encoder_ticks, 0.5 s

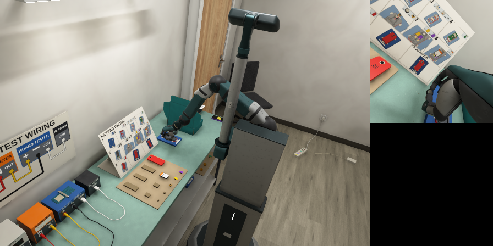R joints -86 58 98 -13 0, 91 602 86, 0 1 -100, 8 100 1, 5, tips 18 32 106, 18 60 108, 7 44 65. Torso joints 790. Base. Camera -1128 -82 1150, 76 35 -55, 47 -88 9
1074,2709,3158,1899,2050,5,18,32,106,18,60,108,7,44,65,790,0,0,2048

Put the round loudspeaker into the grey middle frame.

1105,2736,3104,1927,2051,0,18,35,105,19,56,106,7,44,65,790,0,0,2049
